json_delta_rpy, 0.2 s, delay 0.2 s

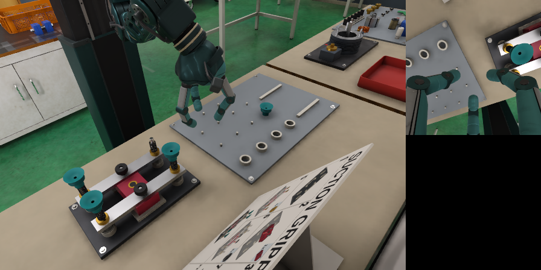R 463 -92 1007, 0 0 -100, -86 -52 0, 49, tips 0 -33 152, 29 17 153, -28 16 152. Base. Camera 791 -424 1350, -53 53 -66, 74 67 -6

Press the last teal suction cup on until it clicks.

{"arm": {"position": {"x": 2.8, "y": 44.7, "z": -13.1}, "rotation": {"roll": 0.2, "pitch": -0.1, "yaw": 1.5}, "grip": 0.34}}
